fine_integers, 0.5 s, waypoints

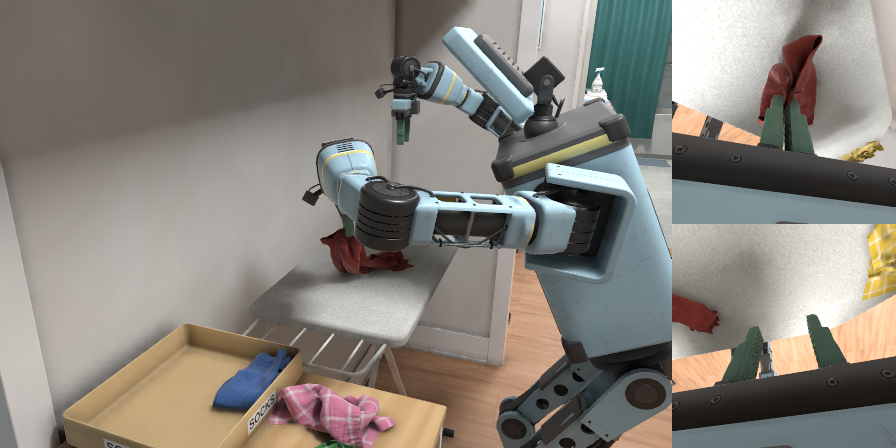R 482 -376 1171, 0 0 -100, -7 -100 0, 49. L 512 87 1032, 2 -36 -93, 54 -78 31, 4. Base. Camera 155 1249 1466, 30 -90 -33, -95 -32 -1
48193,-37599,117071,-31358,1078,51,4857,51211,8663,103236,26648,7804,-1259,444,0,0,0

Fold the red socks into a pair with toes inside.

48187,-37586,117014,-31398,1099,67,4857,49246,12913,98409,27511,6293,-934,234,-12,9,0
